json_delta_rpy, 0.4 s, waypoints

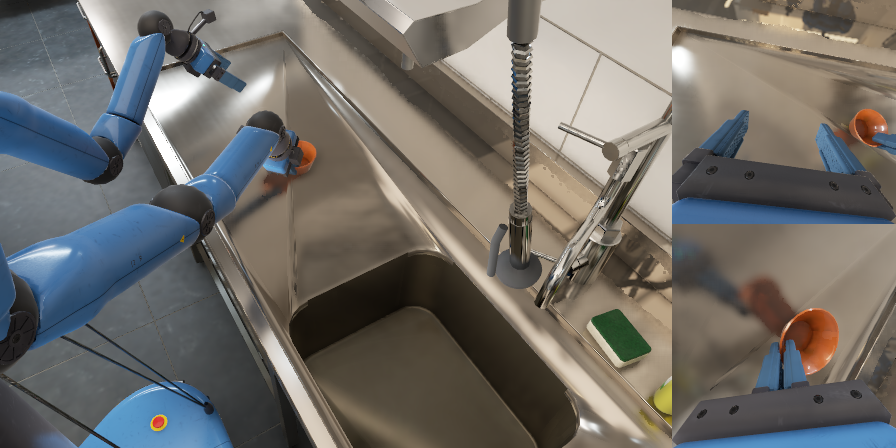R 623 272 277, 35 32 -88, 65 59 47, 8. L 594 529 397, 67 0 -74, -2 -100 -1, 94. Camera 250 -597 1155, 32 57 -76, 87 -50 0

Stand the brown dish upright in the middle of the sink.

{"right": {"position": {"x": 0.6, "y": 0.2, "z": 11.7}, "rotation": {"roll": -0.6, "pitch": 1.0, "yaw": 0.0}, "grip": 0.00}}
